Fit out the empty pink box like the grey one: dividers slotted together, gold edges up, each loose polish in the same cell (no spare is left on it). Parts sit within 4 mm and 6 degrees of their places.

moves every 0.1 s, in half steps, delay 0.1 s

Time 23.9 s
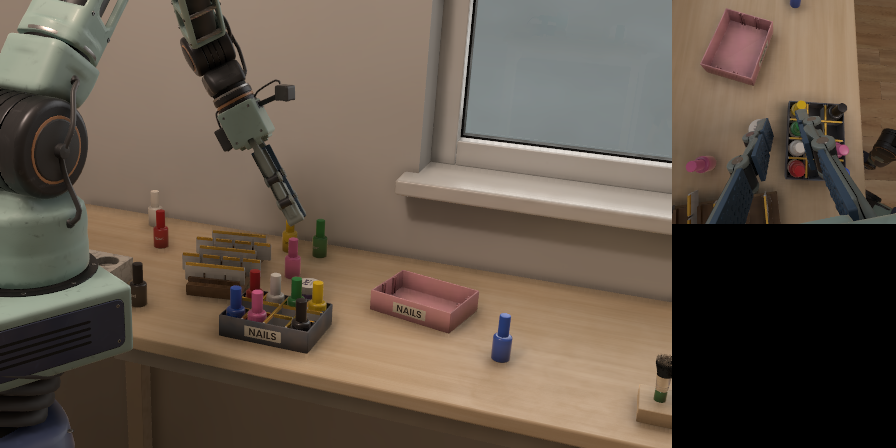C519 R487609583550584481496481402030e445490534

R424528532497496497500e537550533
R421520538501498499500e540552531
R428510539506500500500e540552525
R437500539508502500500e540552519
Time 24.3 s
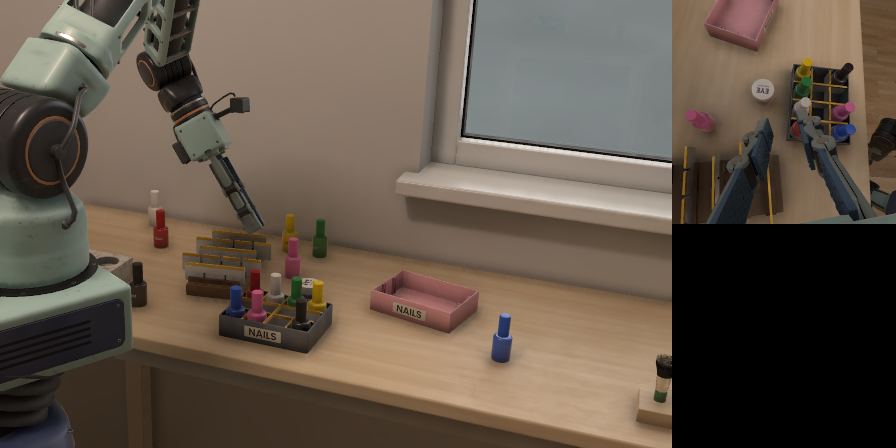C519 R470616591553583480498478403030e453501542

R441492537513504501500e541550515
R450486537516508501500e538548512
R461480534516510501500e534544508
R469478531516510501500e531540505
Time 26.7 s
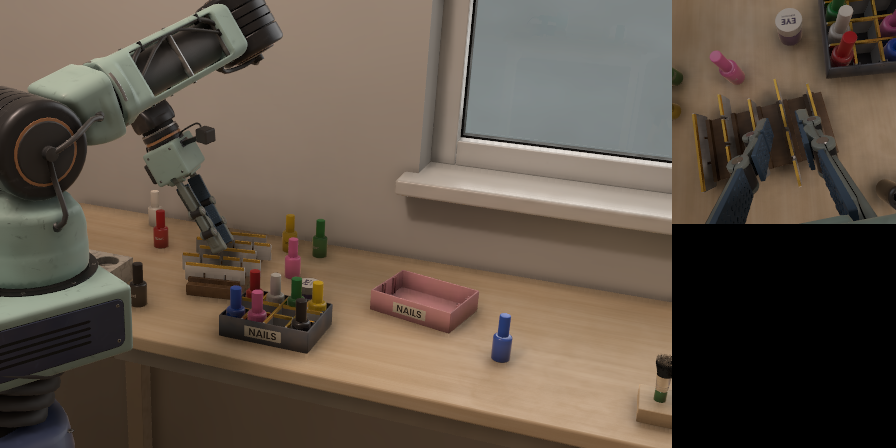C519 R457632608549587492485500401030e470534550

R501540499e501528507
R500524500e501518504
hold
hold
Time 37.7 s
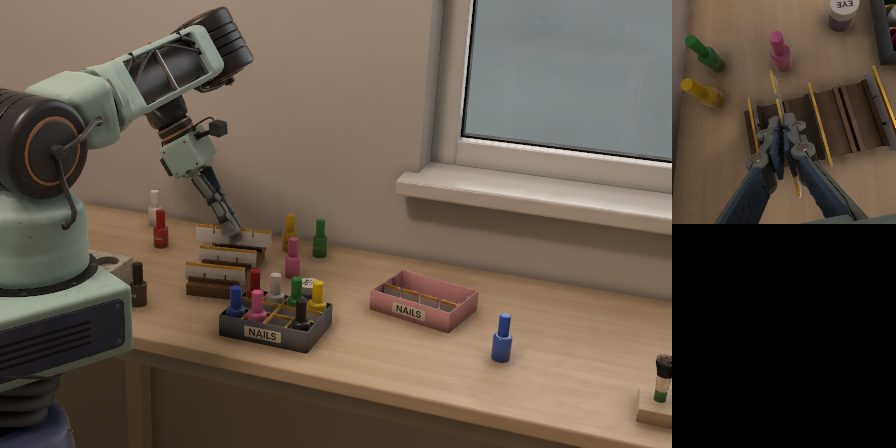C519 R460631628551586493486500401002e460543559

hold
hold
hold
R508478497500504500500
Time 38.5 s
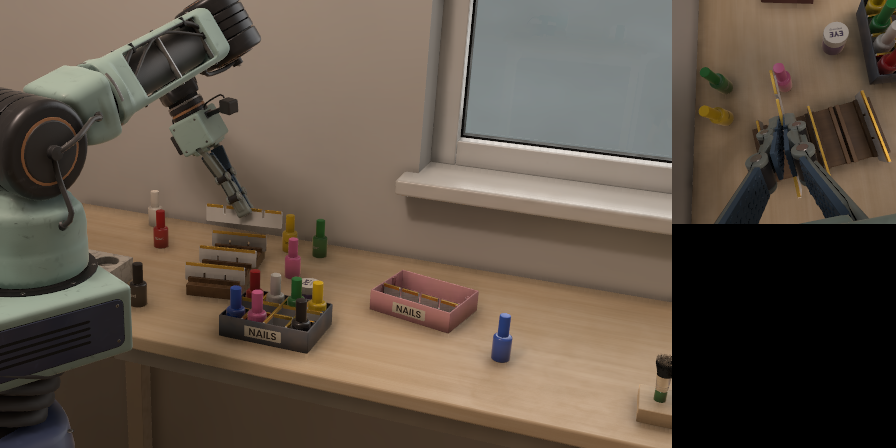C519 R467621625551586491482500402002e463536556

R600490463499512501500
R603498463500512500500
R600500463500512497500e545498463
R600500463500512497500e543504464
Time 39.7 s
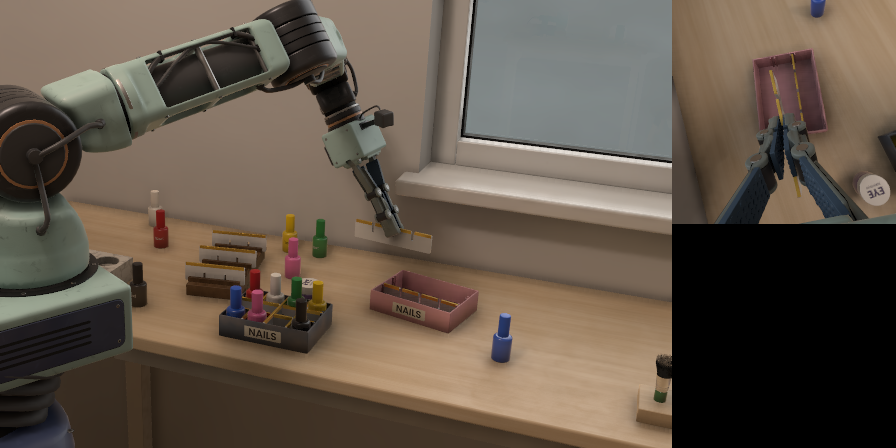C519 R533619600546586476454499411002e489537534

R572548472501510499500
R545552482500508497500
R521546493499506499500e500542508
R503526500500502500500
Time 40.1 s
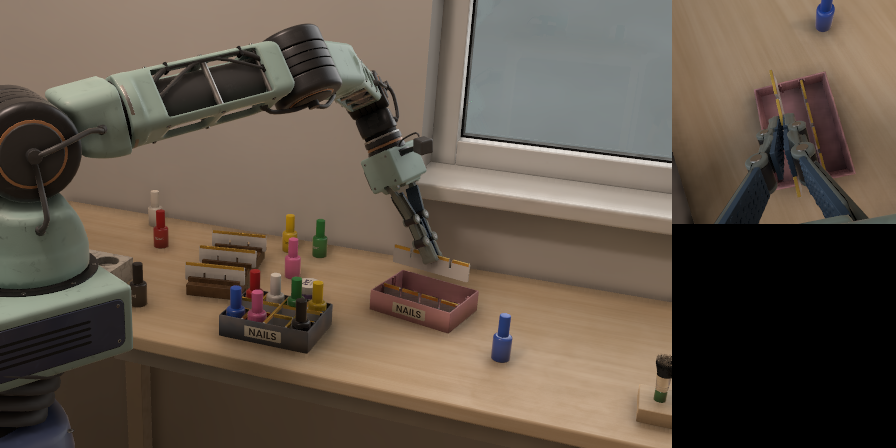C519 R547629595544586473447500415002e491545533

R500510500
hold
hold
R500510500501500499500
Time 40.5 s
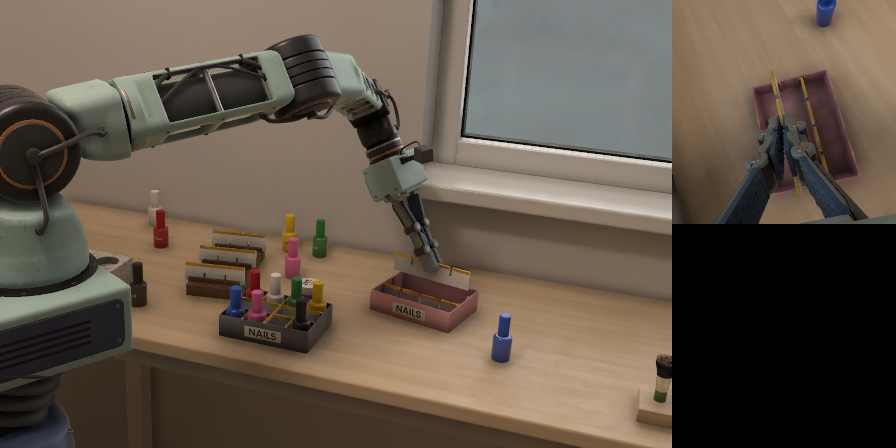C519 R547631595544586473447500415002e491548534

R500520500503500497500
R500526500
R500526500
R500526500
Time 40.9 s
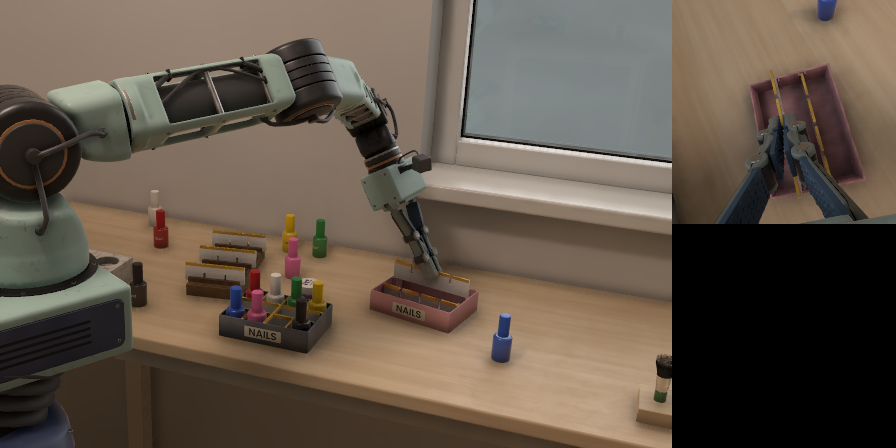C519 R547635595545586474447501415002e491549534

R500526500
R500526500
R499526499
R499516499
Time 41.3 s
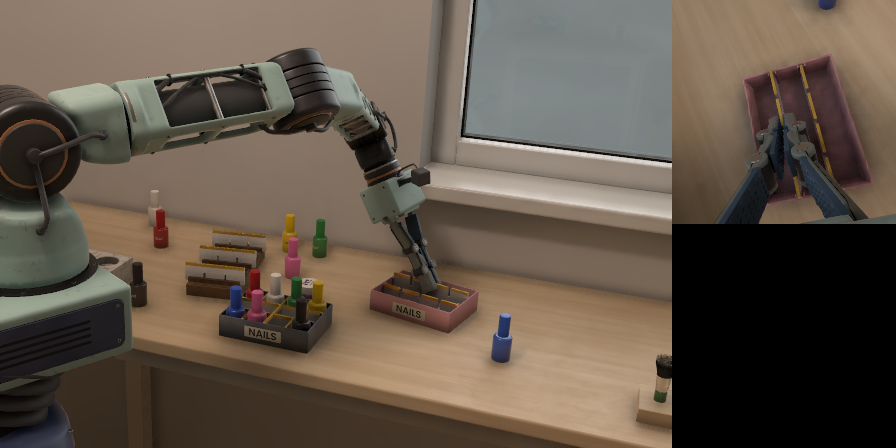C519 R547641595545586474447501415002e491552535

R500504500
hold
hold
R500500500500500500510
R500500500500500500509
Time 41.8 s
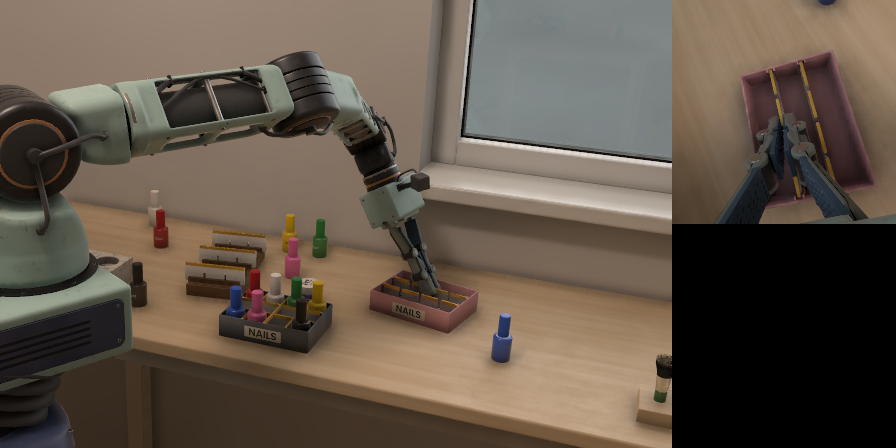C519 R547642595545586474447502415002e491553535

hold
hold
R500496500
R500476500
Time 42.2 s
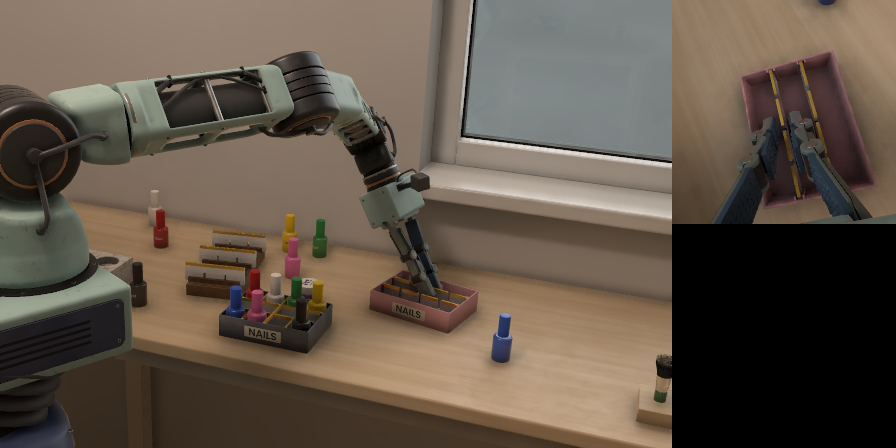C519 R547642595545586474447502415015e491553535

R496452501500498500515
R476430502501494501500e512450476
R453424502501490501500
R427440504500488500500
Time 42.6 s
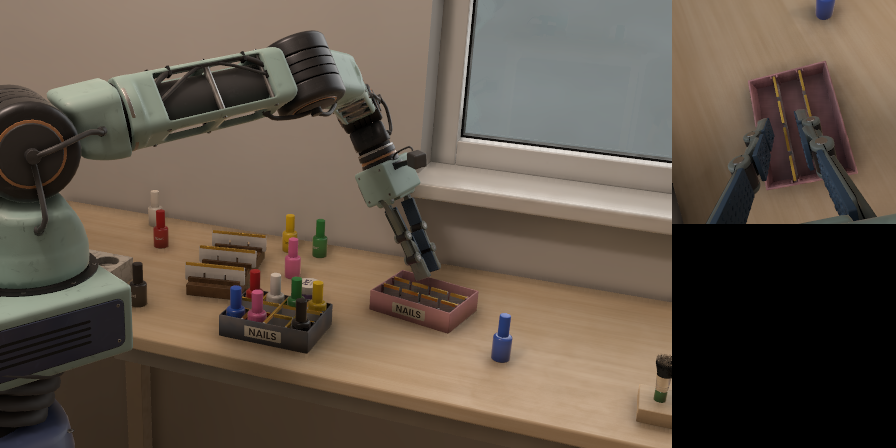C519 R544631595545586476450502413030e492546532

R404464504499488501500
R393484504499488501500e493460493
R394494503499488501500e492474500
R388500503497488503500e487480507
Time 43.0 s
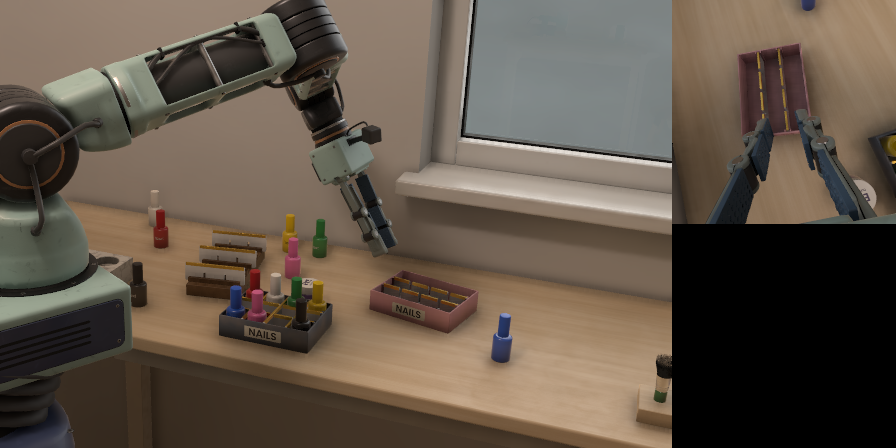C519 R523624596548586481459502409030e492534528

R390500504497488503500e485484513
R393500504499488501500e482484516
R390500504500488503500e479484519
R388500503499488501500e475490526
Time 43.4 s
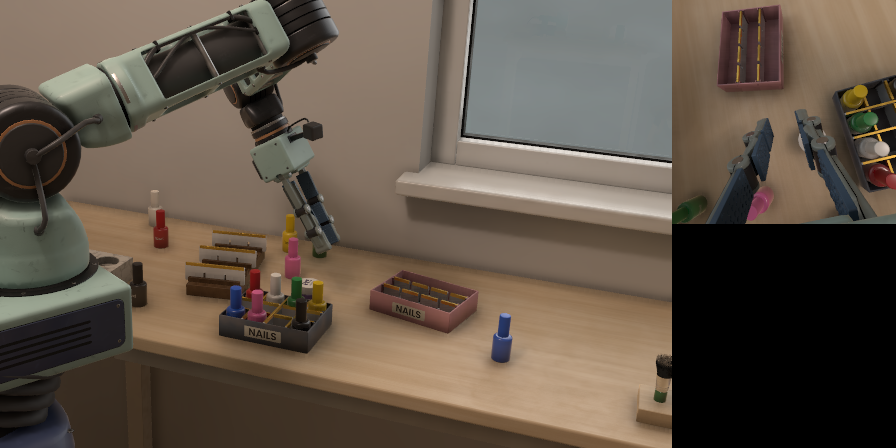C519 R499624597549586485468502405030e489530530

R393500504499488501500e473496530
R390500504499486501500
R394500503499488501500
R394504503497488503500
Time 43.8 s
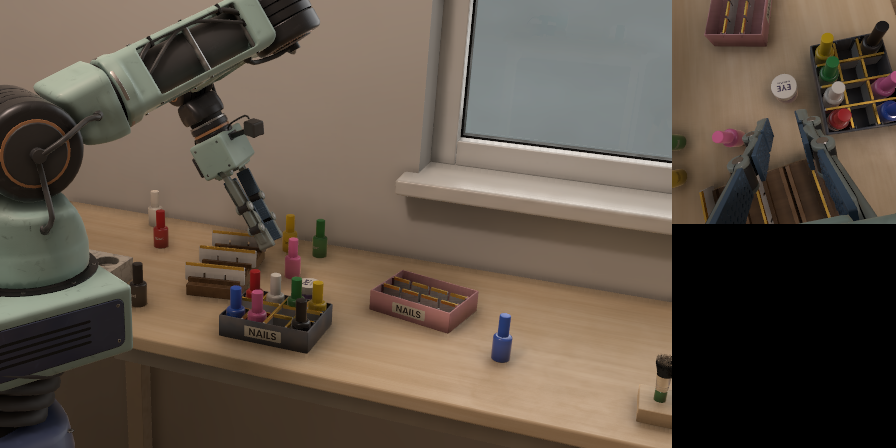C519 R475624597550586489478501403030e483527537

R402510503497488503500e467512537
R429520501499490501500
R459528502501494501500
R483520500
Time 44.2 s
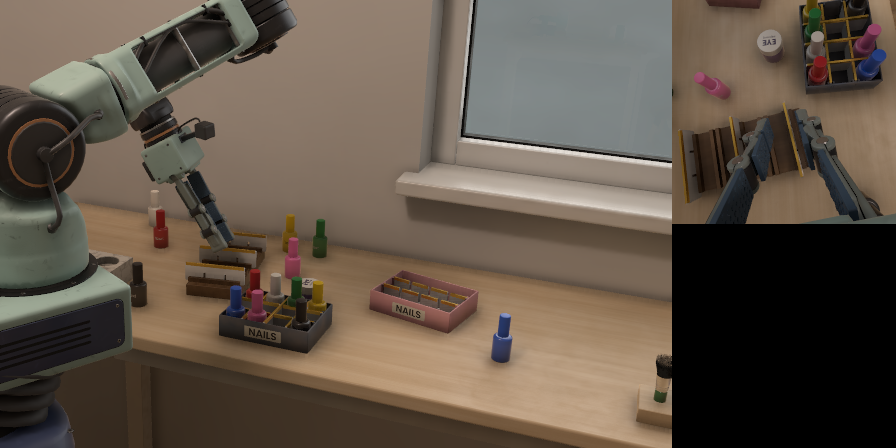C519 R457627598550586493485500401030e475529544

R494508500
hold
hold
R500518500
R499536499
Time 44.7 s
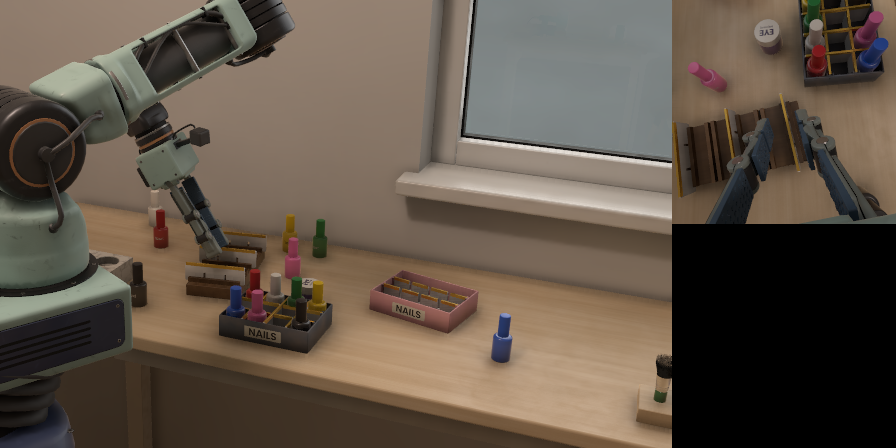C519 R456629598549587493486500401030e475530545

R499542499
R499536499e499526510
R499522499e499518507
R500508500500500500500e500508503
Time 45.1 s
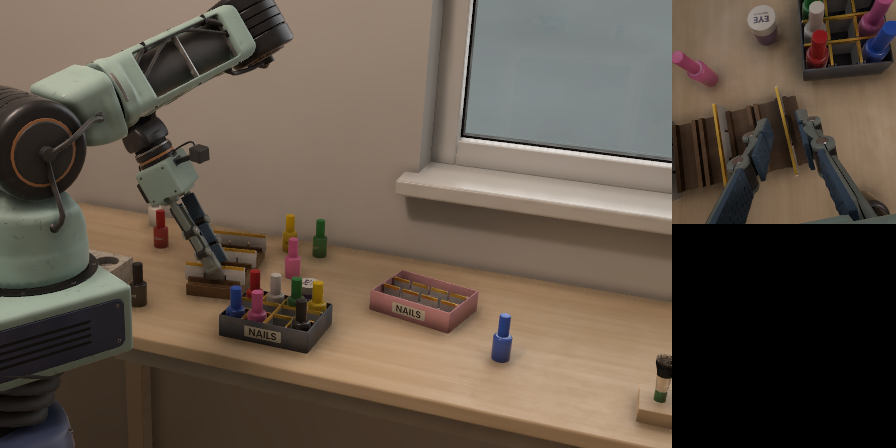C519 R456636598549587493486500401030e474535548

hold
R500498500500500500470
hold
hold
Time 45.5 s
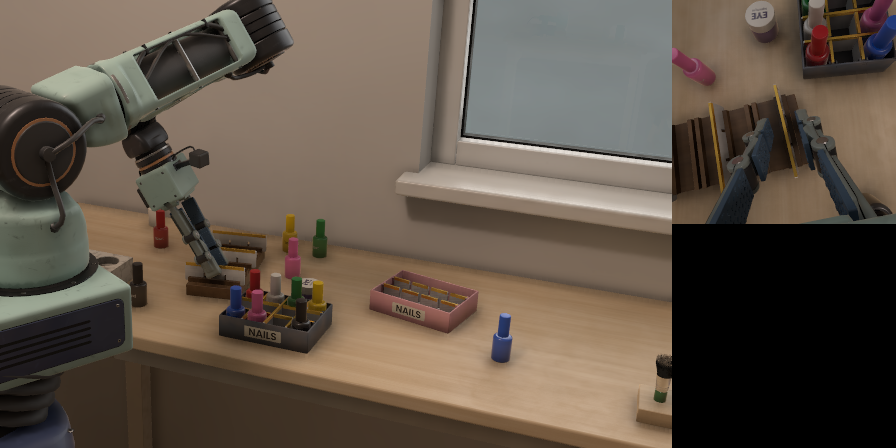C519 R456637598550587493485500401028e474536548

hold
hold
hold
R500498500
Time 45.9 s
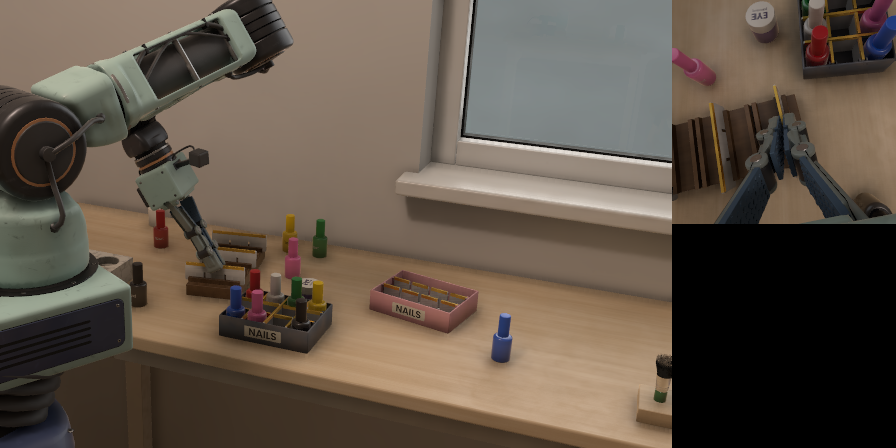C519 R456637598550587493486500401002e474535548

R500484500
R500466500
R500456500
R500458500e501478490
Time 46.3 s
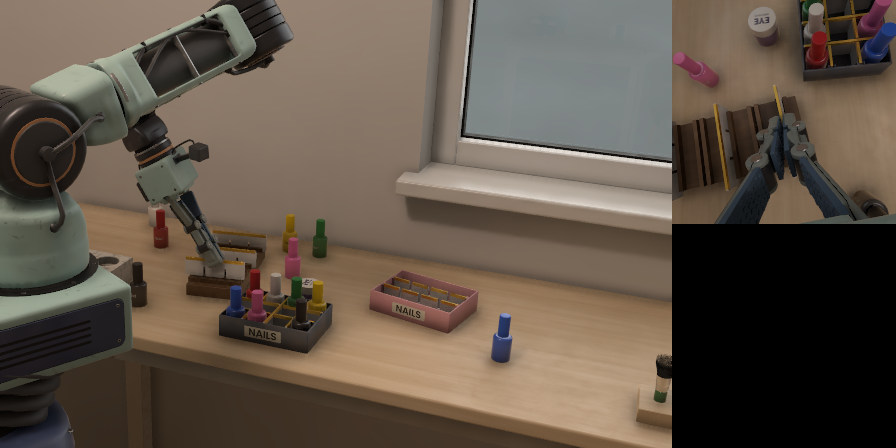C519 R456634598550587493486500401002e474533547

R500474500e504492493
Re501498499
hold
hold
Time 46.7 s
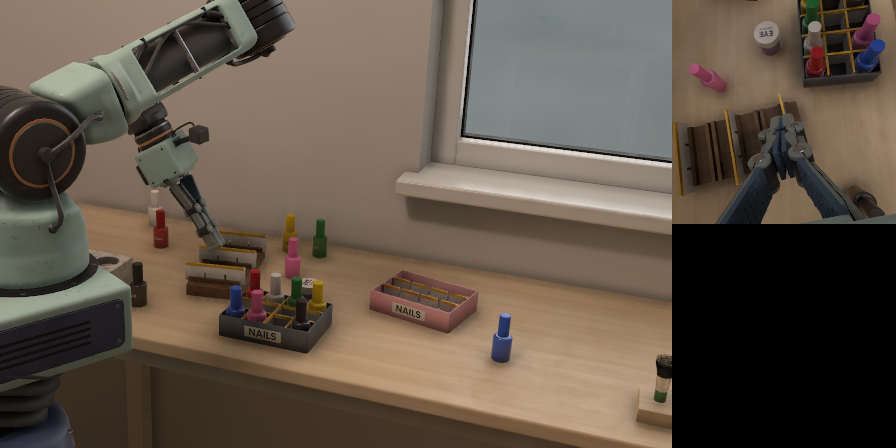C519 R456628598550587493486500401000e475530545

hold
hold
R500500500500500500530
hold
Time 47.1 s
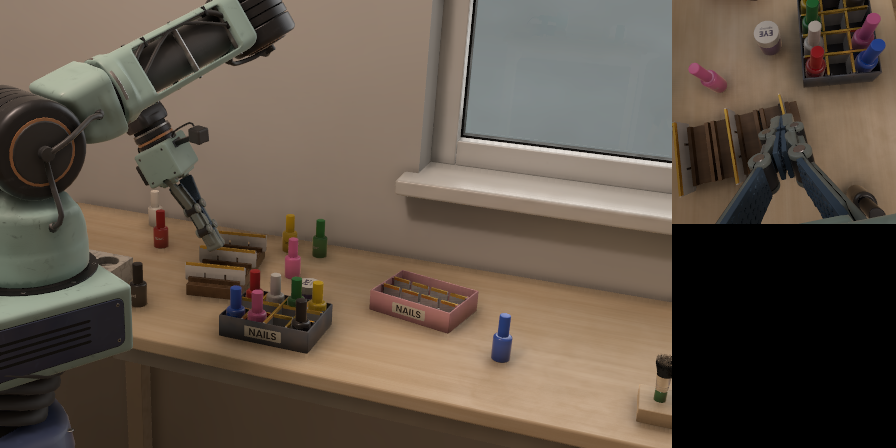C519 R456628598550586493486500401000e474530546

hold
hold
hold
hold
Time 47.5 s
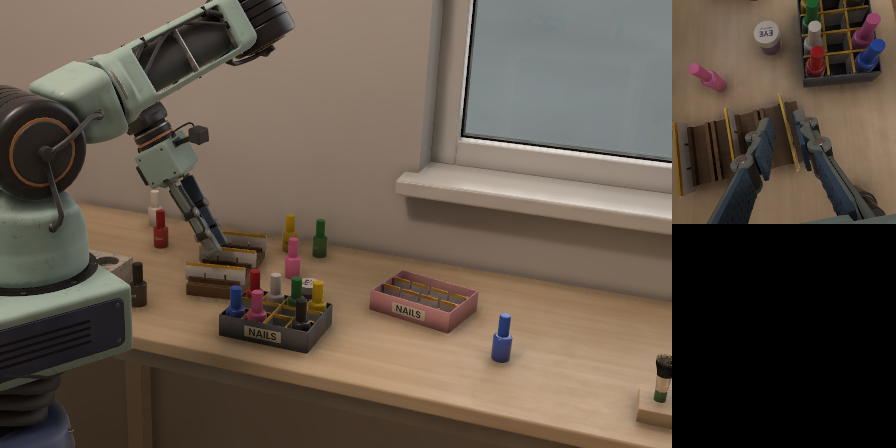C519 R456628598550586493486500401030e474530546

hold
hold
R500520500
R500538500
R501544501
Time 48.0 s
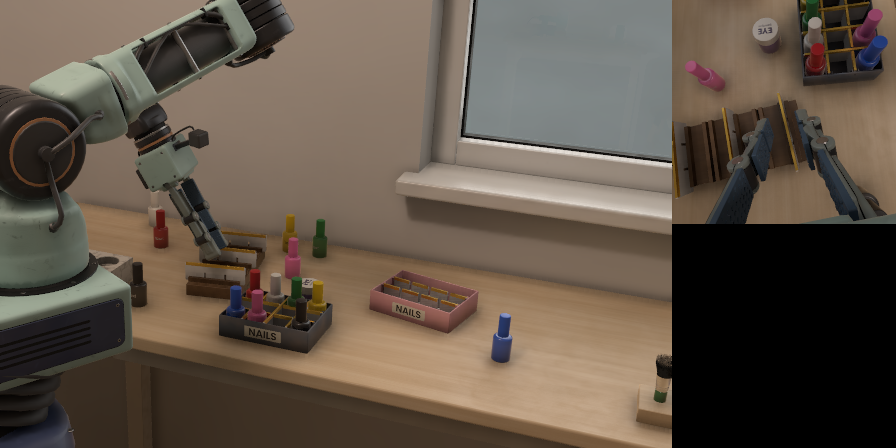C519 R456631598550587493486500401030e474531546

R500540500
R500524500
R500508500500498500500e507512499
Re506506497
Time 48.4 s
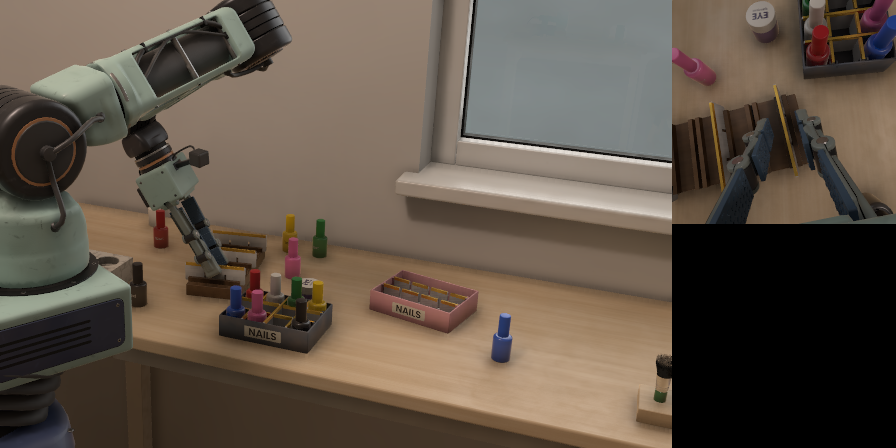C519 R456637598550586493486500401030e474535548

R500500500500500500470
hold
hold
hold
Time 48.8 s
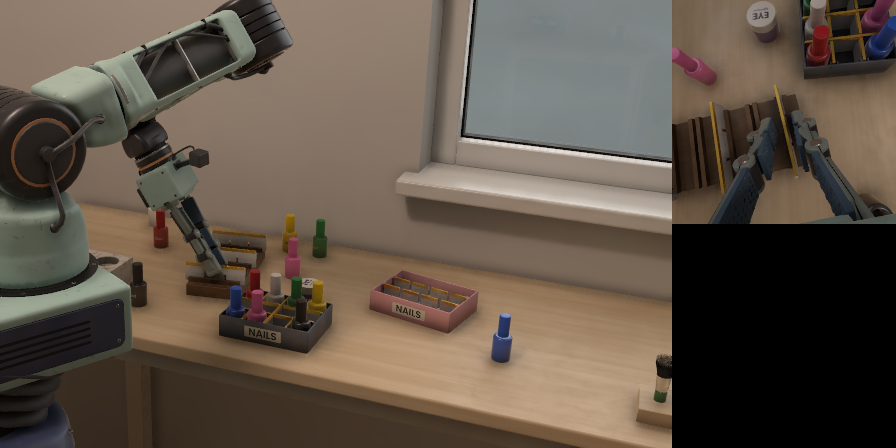C519 R456637598550586493486500401015e474536548

hold
hold
R500496500
R500482500
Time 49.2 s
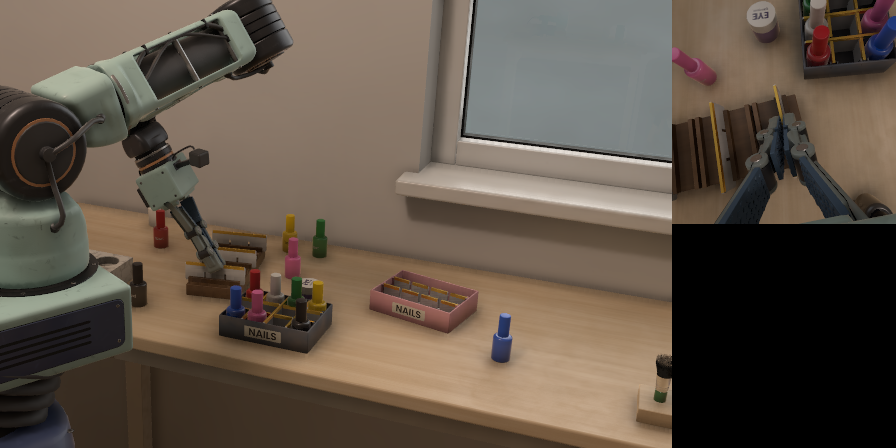C519 R456637598550586493486500401002e474536548

R500466500
R500458500
R500458500
R500474500
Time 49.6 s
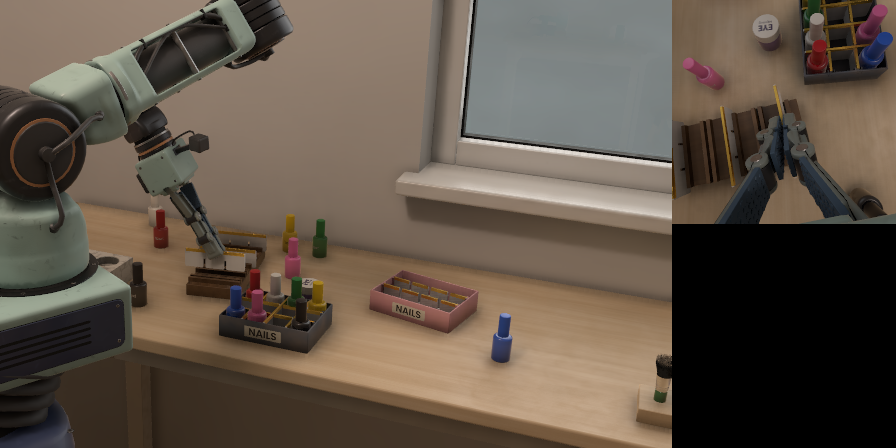C519 R456630598550586493486500401002e474531546

hold
R501500499
Re507508499
hold
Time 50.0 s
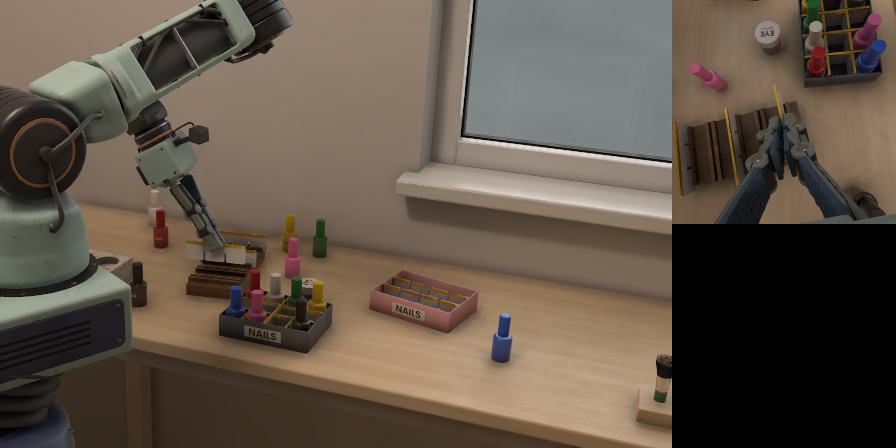C519 R456628598550586493486500401002e474529546

hold
R507478501500490500500
R521456501500482500500
R551450499501474501500
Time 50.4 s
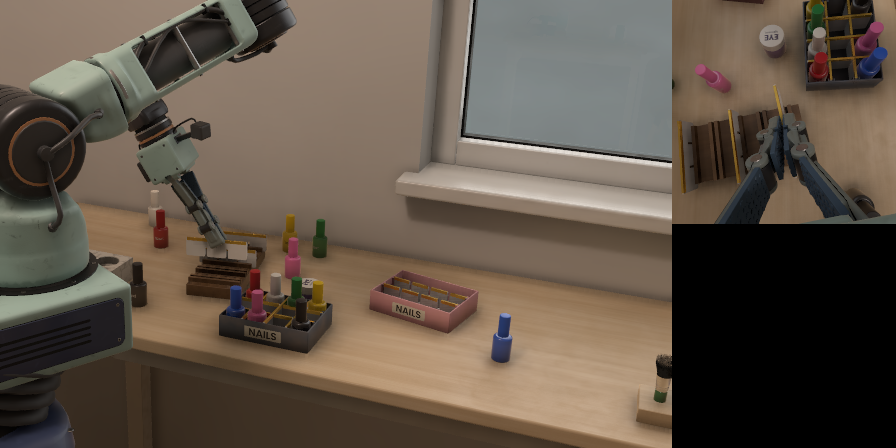C519 R457625598550586495491500400002e475528544

R583458498501466501500
R602474496500462503500e558472414
R610488496500462500500e558484412
R612498497500462500500e553490412
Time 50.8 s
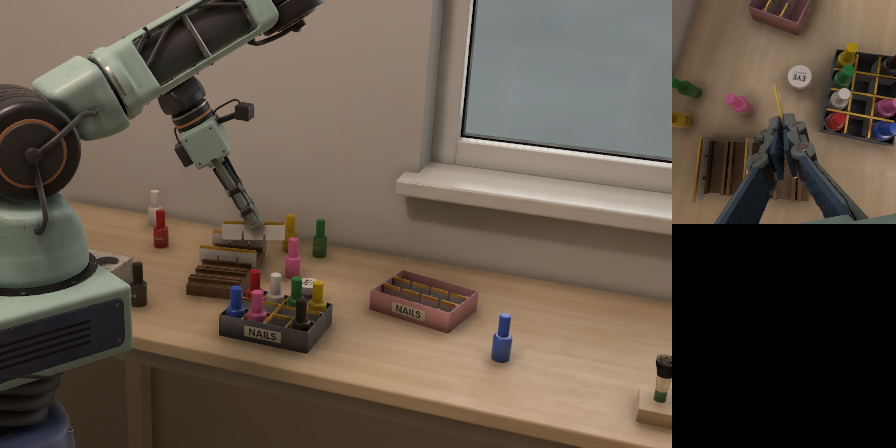C519 R475617597549587508516500401002e484520530

R610498496501460499500e548492410
R609498494501462499500e543498410
R607500496500462500500e537504413
R610500496500460500500e533508415
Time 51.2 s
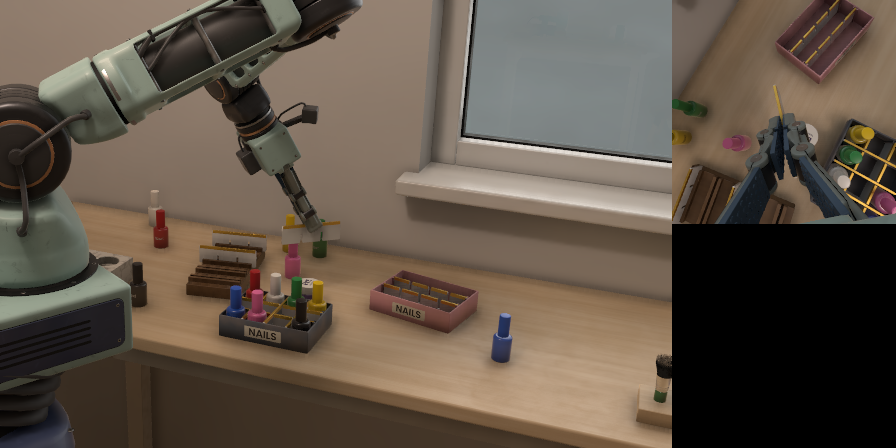C519 R499617596545587521543500410002e495518510

R610500496503460500500e530512418
R607506496503462500500e526522428
R606514494501462499500e525534440
R595532495501462499500e526550453
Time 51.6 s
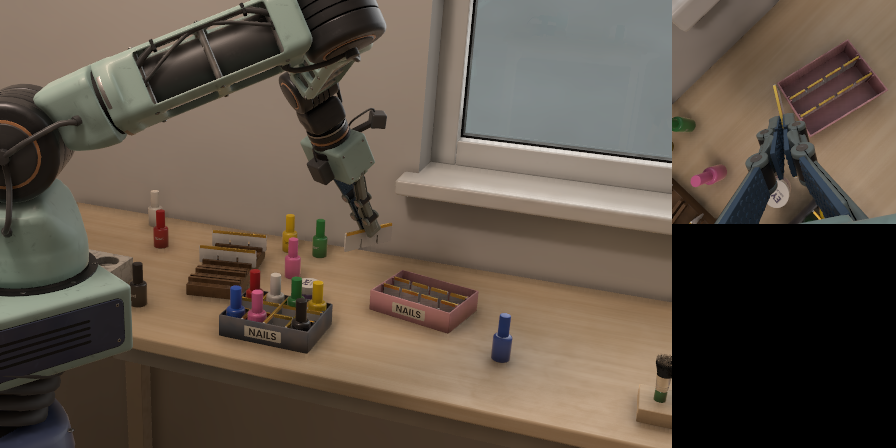C519 R523618595536587534568500426002e502521493

R582548496501464499500
R552554498500472500500
R520548500500480500500
R504528499
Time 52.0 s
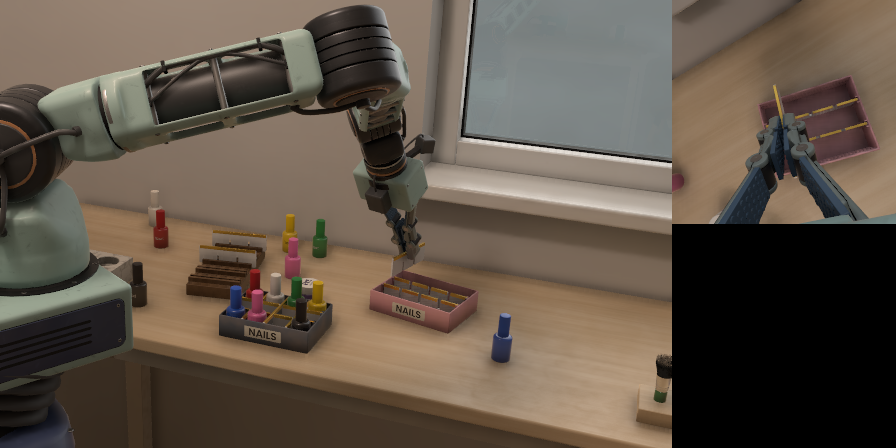C519 R537627594527587541583500445002e507532486

hold
hold
R499500501
R499502501500498500500
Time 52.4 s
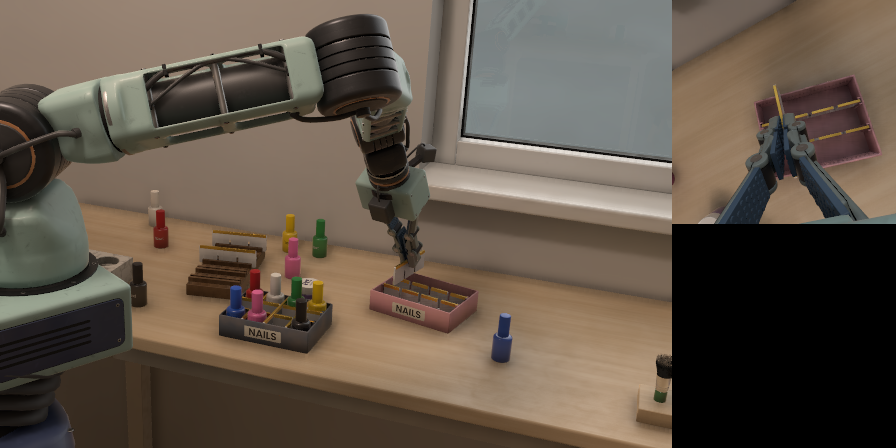C519 R538630594527587542584500447002e507535485

R496510499
R494516497
R497520500
R500522500e504518501
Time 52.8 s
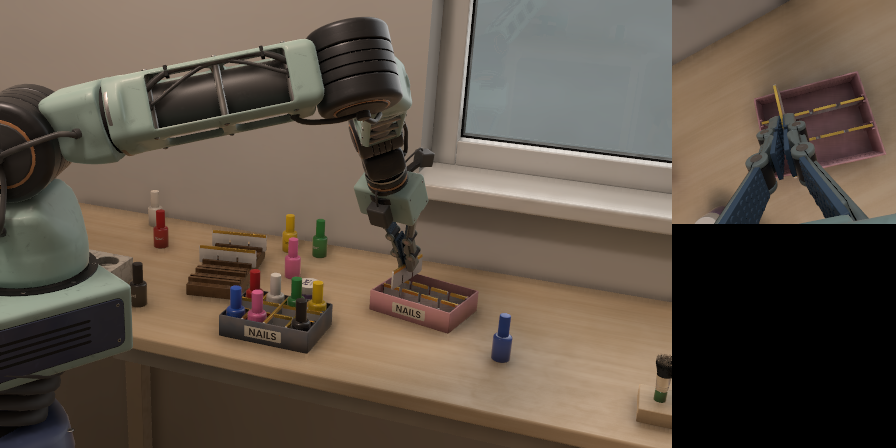C519 R537632594526587543585500447002e508536485

R500522500
R500522500
R500522500
R500522500
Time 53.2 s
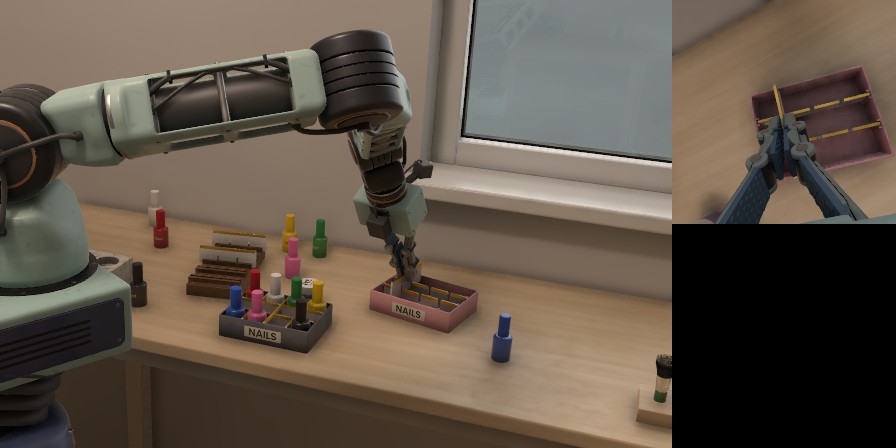C519 R537637594526587542585500447002e508539486

R500520500
R499520499
R500514500
hold
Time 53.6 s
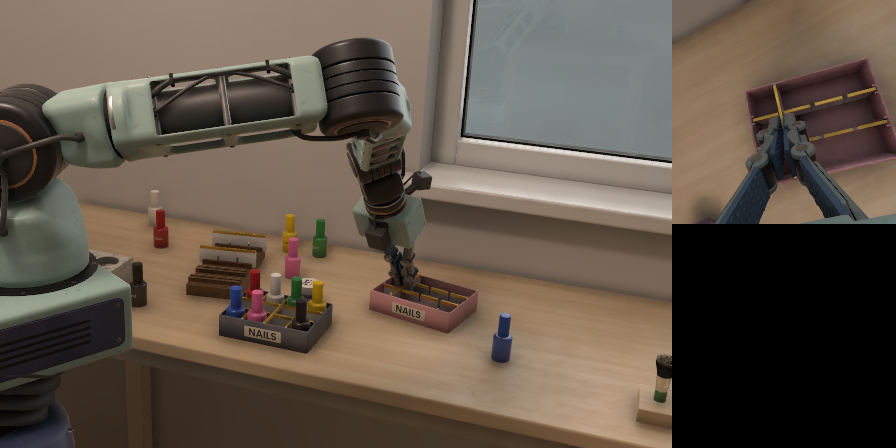C519 R537641594526587542585500447002e509541487

hold
hold
R500498500500500500510
R500498500500500500509
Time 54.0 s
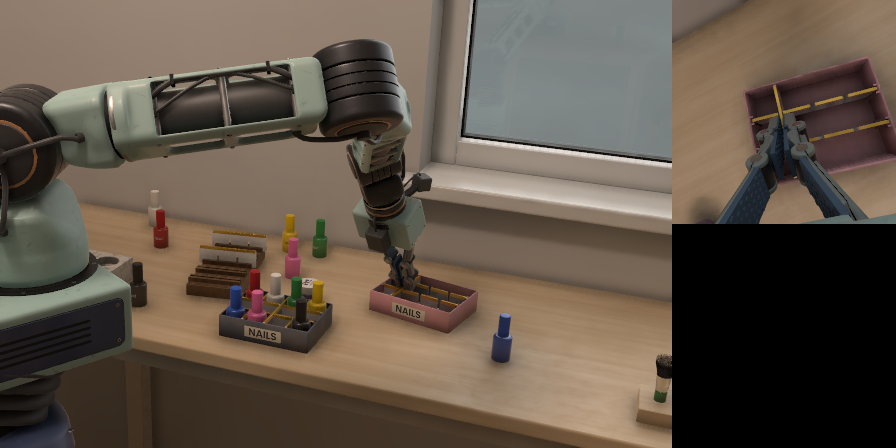C519 R537642594526587543585500447002e509541487

hold
hold
R500488500
R500466500e497482492
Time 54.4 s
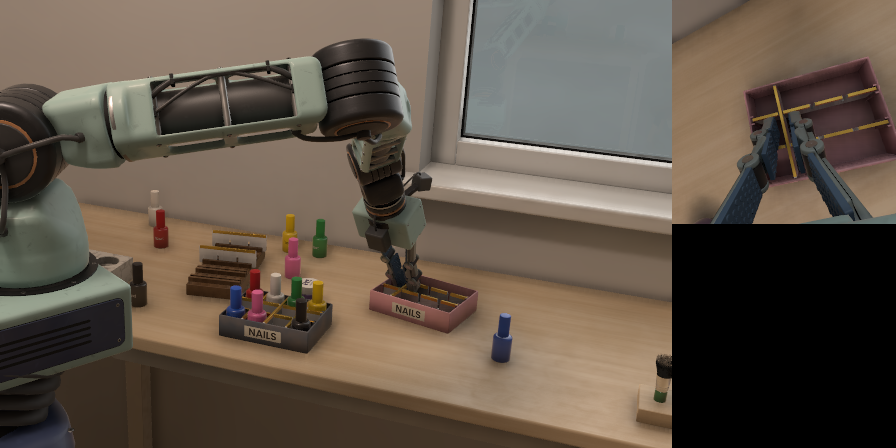C519 R537641594526587542585500447015e509541487

R489444503500510500515e493466496
R470432507500524500500e487452510
R446436518500532500500
R425458525500536500500
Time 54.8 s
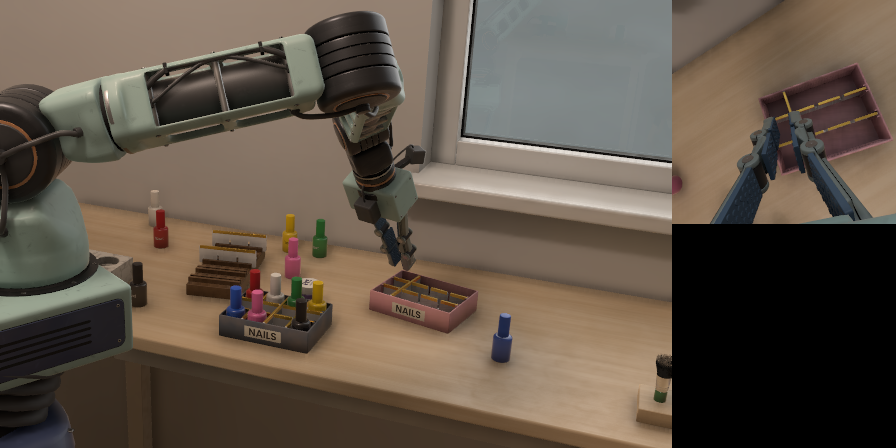C519 R533629595531586540578500438015e507534487

R411478528499538499500e480474570
R408492528497536500500
R406498528499536501500
R406500528500538500500e469498589
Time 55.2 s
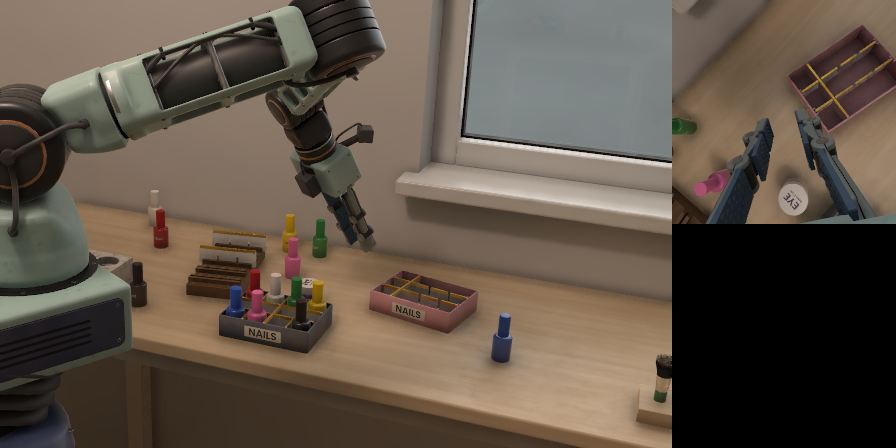C519 R514624601541587529559500419030e502528501

R403500528500538500500e464508594
R406502528499536501500e459514594
R403500528499538501500e452512593
R403500528500538500500e445518594
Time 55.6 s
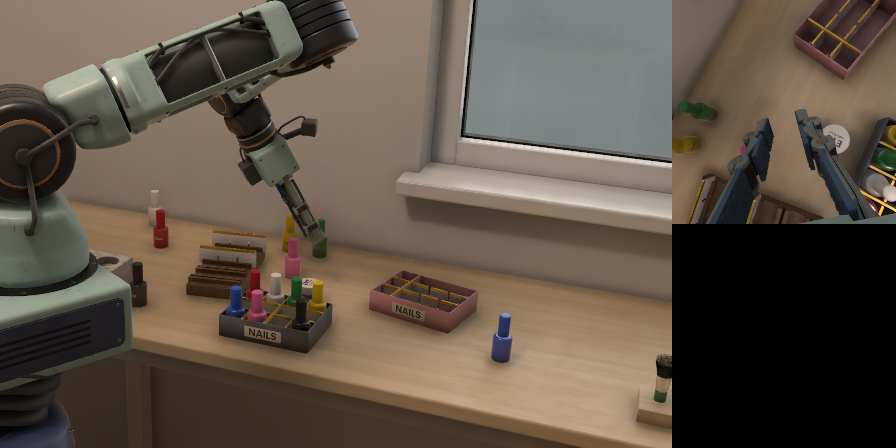C519 R493624607547587517534500406030e495528520

R406500528499536499500e440518587
R406502528497536500500e435524584
R407504527500536500500e433526577
R411506525500534500500e432528570
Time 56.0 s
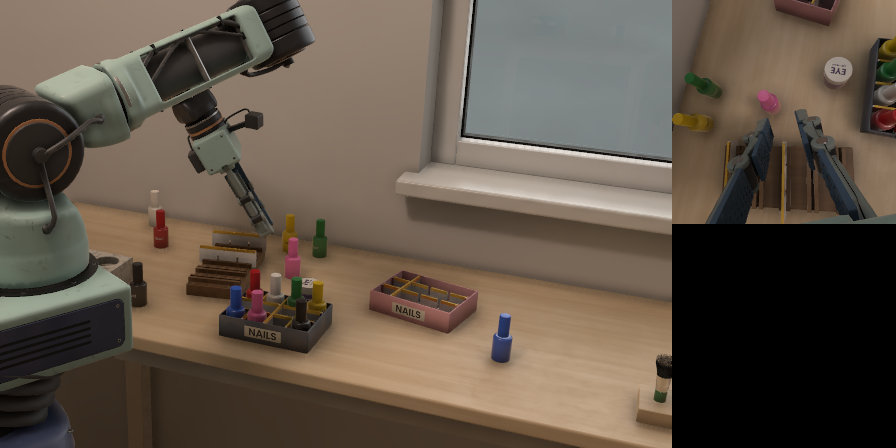C519 R472624614550587503506500400030e482532540

R427512521500530500500e438528557
R452524515500522500500e457528539
R479524504500512500500e479524521
R493512501
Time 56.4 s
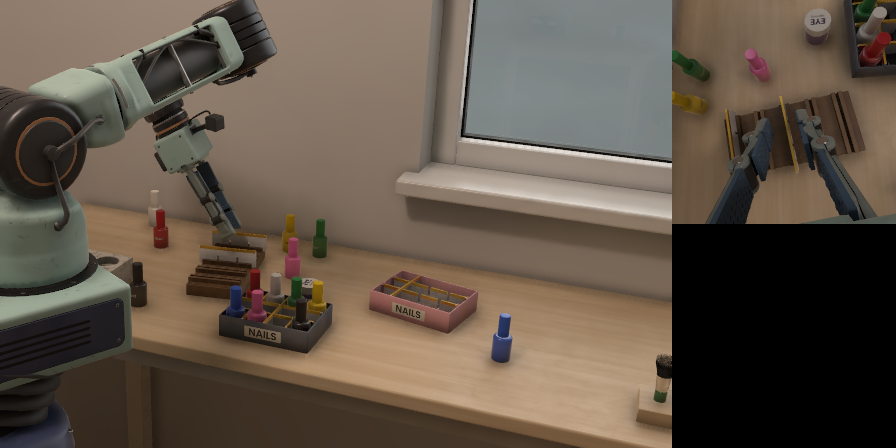C519 R459628618550586493486500401030e469539553

hold
hold
hold
R501518501
R501534501
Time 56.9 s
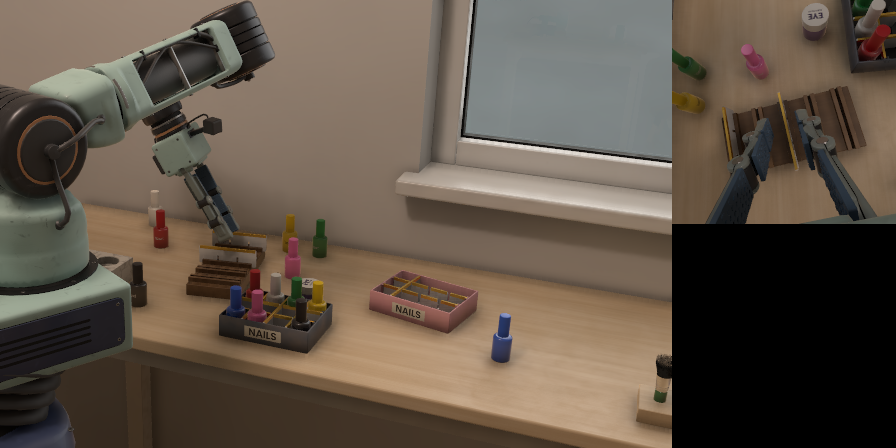C519 R458629618550587493486500401030e468540554

R501540501
R500534500
R501520499
hold
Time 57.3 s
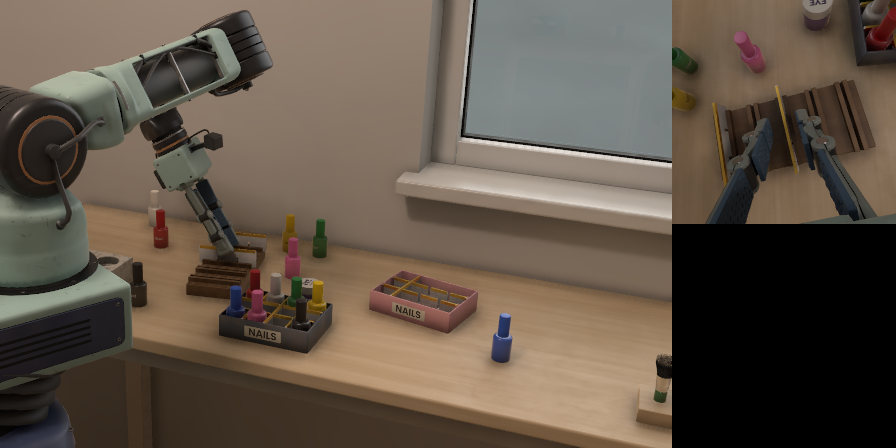C519 R459636618550587493486500401030e467544555

R500500500
R500500500500500500470
hold
R500500500
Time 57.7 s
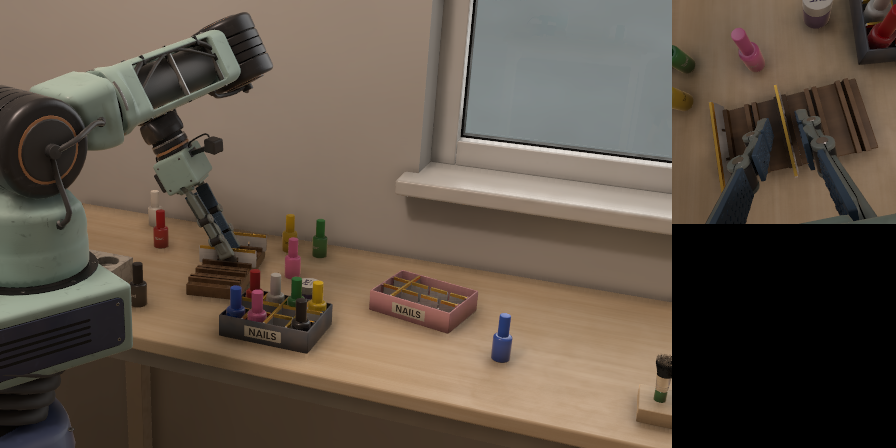C519 R459637618550587493486500401027e467544555

hold
hold
hold
hold
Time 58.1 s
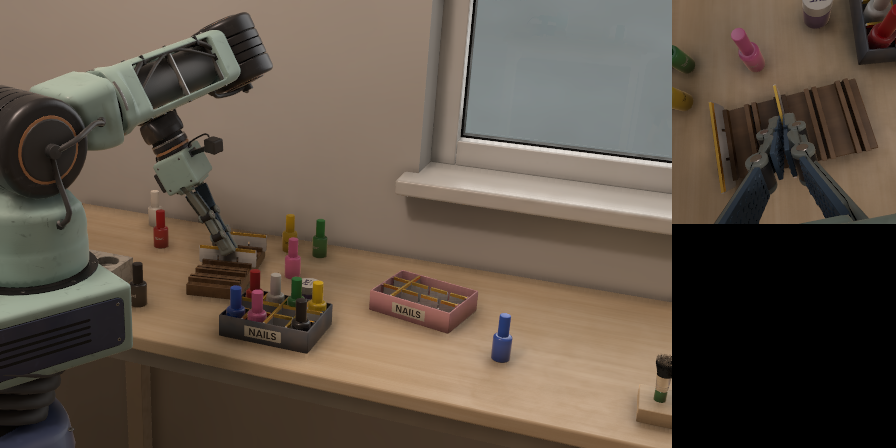C519 R459637618550587493486500401002e467544555

hold
R500496500
R500482500
R500466500e506488494
R500458500
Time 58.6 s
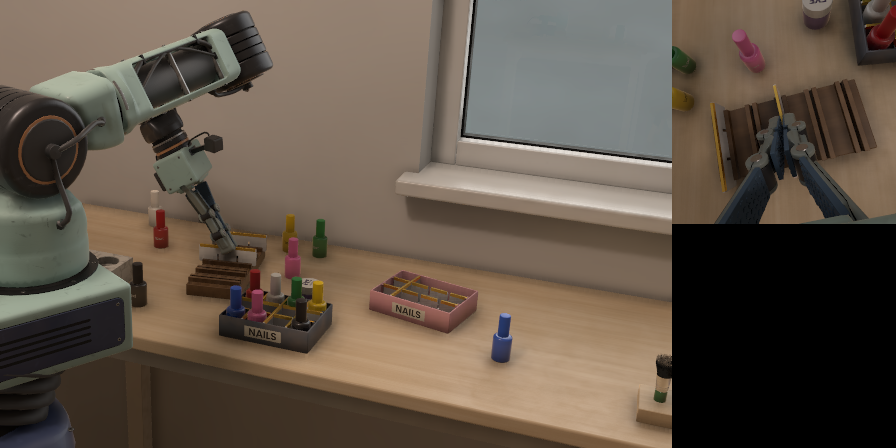C519 R459636618550587493486500401002e467543555

R500458500
R499474501
R500490500
hold
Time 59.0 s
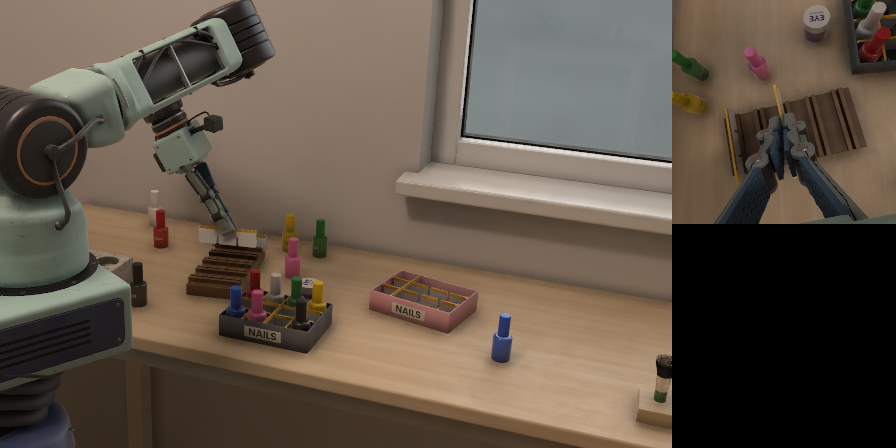C519 R459627618550587493486500401002e468539553

hold
R507480499500494500500
R520458494500484500500
R548452485501476501500e547456451
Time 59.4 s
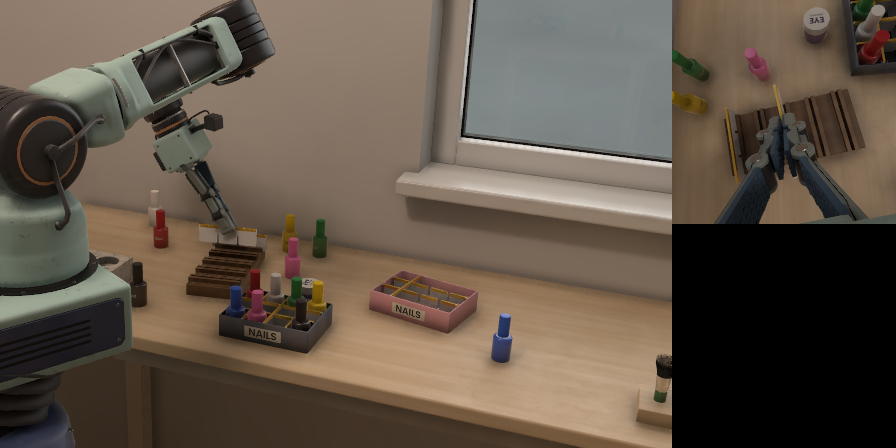C519 R459626618550586494488500401002e468538553

R576460476501470501500e567460431
R593476471499468501500e573466420
R601488468499466501500e571472413
R600496469500466500500e565478410
